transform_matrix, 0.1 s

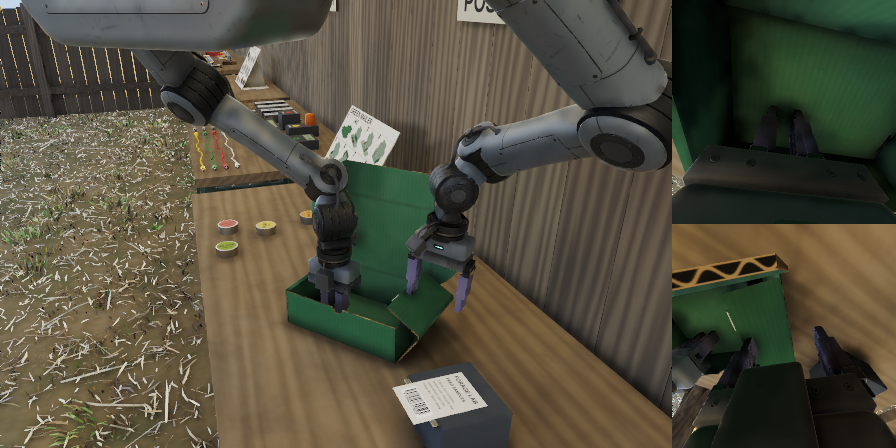R 334 -202 114, 0 8 -100, -8 -99 -8, 82. L 327 3 15, 0 0 -100, -9 -100 0, 22. Base. Camera -461 -436 611, 80 44 -40, 48 -88 -2
right matrix: 0.996 -0.084 0.005 0.334 -0.084 -0.993 0.077 -0.202 -0.002 -0.078 -0.997 0.114; gripper: 0.082
left matrix: 0.996 -0.089 -0.003 0.327 -0.089 -0.996 0.001 0.003 -0.003 0.000 -1.000 0.015; gripper: 0.022
base: 0.000 0.000 0.000

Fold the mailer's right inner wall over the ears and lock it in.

right matrix: 0.996 -0.083 0.017 0.335 -0.084 -0.979 0.186 -0.190 0.001 -0.187 -0.982 0.104
left matrix: 0.996 -0.087 -0.001 0.327 -0.087 -0.996 -0.002 0.003 -0.001 0.002 -1.000 0.006
